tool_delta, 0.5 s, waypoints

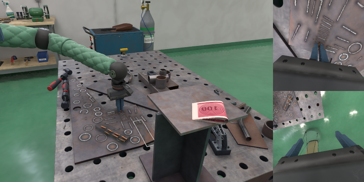R -226 68 276, 0 100 0, 34 0 -94, 110. L -85 539 803, 0 100 0, -89 0 -46, 7. Camera 564, 0 48 88, 100 0 0

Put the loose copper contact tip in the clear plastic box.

R500499500500500500500 L522523450500500481493
